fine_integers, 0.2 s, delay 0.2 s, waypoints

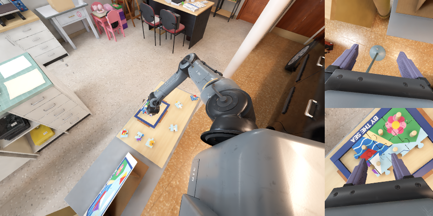R 403 -450 61, 31 -32 -89, -72 -70 0, 58. L 245 423 212, 23 12 -96, -25 -95 -18, 94. Base. Head -73 61. Camera 179 -62 902, 14 -46 -88, -96 -29 0
40284,-44974,6129,26639,-11240,6349,5840,24489,42282,21244,-29389,4088,-3252,9400,0,0,0,-12745,10715

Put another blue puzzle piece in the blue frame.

37958,-46938,7929,26623,-11233,6340,5840,24478,42237,21294,-29481,4077,-3301,9400,-4,0,1,-12740,10716
